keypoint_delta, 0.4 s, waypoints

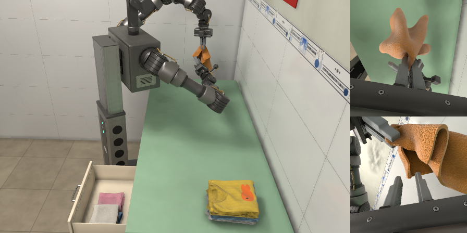R 167 737 1903, -33 -36 87, 59 64 49, 26. L 202 662 1930, 4 100 -5, 93 -6 -37, 5. Base. Camera 1838, 2 53 85, 100 -3 0

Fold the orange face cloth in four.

R492492519501501500501501500 L500500500495500501504499498 B500500500
